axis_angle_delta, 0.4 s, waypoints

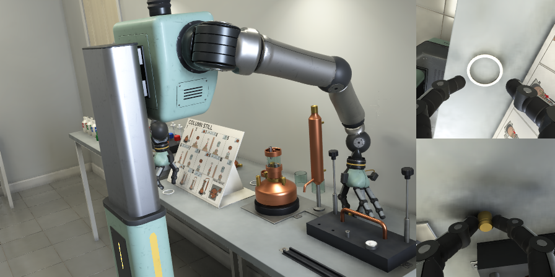R 542 -228 21, -22 -4 -98, -6 -100 5, 13, tips 0 -17 145, 23 102 129, 0 15 147, -23 102 130. L 212 453 42, 1 -1 -100, 98 22 1, 46, tips 0 33 145, 23 -102 129, 0 -31 147, -23 -103 129. Base. Camera -519 -1119 674, 50 83 -26, 83 -54 -11

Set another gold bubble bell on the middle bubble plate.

right position: 0.0 0.0 4.4; gripper: 0.1; thumb: 0.0 1.1 -0.4; index: 0.0 -1.0 0.9; middle: 0.0 -1.7 -0.7; ring: 0.0 -1.1 0.8
left position: 0.0 0.0 0.0; gripper: 4.7; thumb: 0.0 0.0 0.0; index: 0.0 0.0 0.0; middle: 0.0 0.0 0.0; ring: 0.0 0.0 0.0
base: 0.0 0.0 0.0
